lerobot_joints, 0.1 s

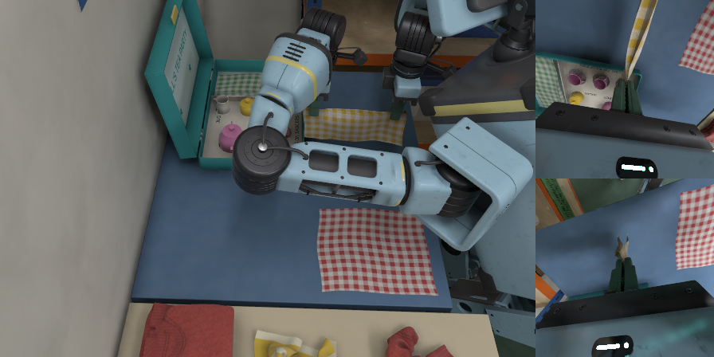R joints 138 -4 -77 108 -77 99 73, 316 88 158, 4 -1 -100, -67 75 -3, 2. L joints 133 48 -76 119 102 -104 -66, 449 206 156, 3 0 -100, -66 75 -2, 2. Torso joints 259. Base. Camera -137 907 948, 48 -46 -75, -69 -72 0
{"right_j1.pos": 137.8, "right_j2.pos": -4.4, "right_j3.pos": -77.3, "right_j4.pos": 108.3, "right_j5.pos": -76.9, "right_j6.pos": 98.6, "right_j7.pos": 72.9, "right_grip.pos": 2, "left_j1.pos": 132.7, "left_j2.pos": 48.4, "left_j3.pos": -76.0, "left_j4.pos": 119.1, "left_j5.pos": 102.0, "left_j6.pos": -103.6, "left_j7.pos": -65.7, "left_grip.pos": 2, "t1.pos": 259.4, "forward.pos": 0.0, "left.pos": 0.0, "turn_left.pos": 0.0}

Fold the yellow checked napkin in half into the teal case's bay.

{"right_j1.pos": 141.8, "right_j2.pos": -4.0, "right_j3.pos": -79.4, "right_j4.pos": 103.4, "right_j5.pos": -76.1, "right_j6.pos": 97.4, "right_j7.pos": 67.5, "right_grip.pos": 1, "left_j1.pos": 133.4, "left_j2.pos": 47.8, "left_j3.pos": -75.5, "left_j4.pos": 114.2, "left_j5.pos": 99.8, "left_j6.pos": -103.9, "left_j7.pos": -70.0, "left_grip.pos": 1, "t1.pos": 256.7, "forward.pos": -0.1, "left.pos": 0.0, "turn_left.pos": 0.0}
